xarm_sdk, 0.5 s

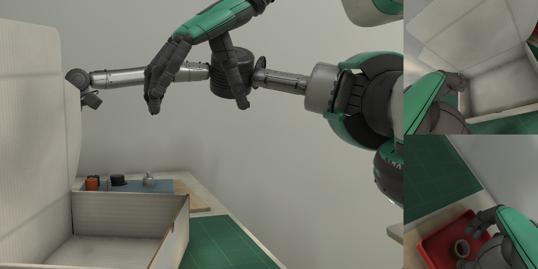R 735 -273 58, 0 -1 -100, 85 52 -1, 40, tips 14 20 125, 24 74 125, 6 75 125, -10 41 63, -22 40 57. L 464 50 244, -1 0 -100, -100 0 1, 96, tips 15 12 123, 21 -106 124, 4 -106 125, -13 -107 122, -28 -104 102. Base. Camera 560 661 296, -16 -98 -15, -99 16 -1
right.set_servo_cartesian([735.3, -272.7, 57.5, -179.7, 0.2, 121.3])
right.set_gripper_position(352)
right.move_thumb(14.4, 19.7, 124.8)
right.move_index(23.8, 74.1, 125.2)
right.move_middle(6.1, 74.8, 125.4)
right.move_ring(-9.7, 41.0, 63.3)
right.move_little(-22.0, 39.8, 57.3)
left.set_servo_cartesian([463.7, 49.8, 244.5, 179.6, -0.2, -89.9])
left.set_gripper_position(850)
left.move_thumb(15.1, 12.0, 123.1)
left.move_index(21.1, -105.7, 124.2)
left.move_middle(4.0, -106.3, 125.3)
left.move_ring(-12.5, -106.9, 121.6)
left.move_little(-28.1, -104.4, 102.2)
base.move(0.0, 0.0, 0.0)

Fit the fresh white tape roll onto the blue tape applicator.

right.set_servo_cartesian([718.7, -348.8, 76.9, -179.8, 0.2, 113.1])
right.set_gripper_position(575)
right.move_thumb(15.4, 6.7, 124.8)
right.move_index(23.8, 87.0, 125.2)
right.move_middle(6.1, 87.5, 125.4)
right.move_ring(-9.7, 40.0, 65.6)
right.move_little(-21.3, 38.7, 59.6)
left.set_servo_cartesian([463.4, 49.5, 244.6, 179.6, -0.2, -89.9])
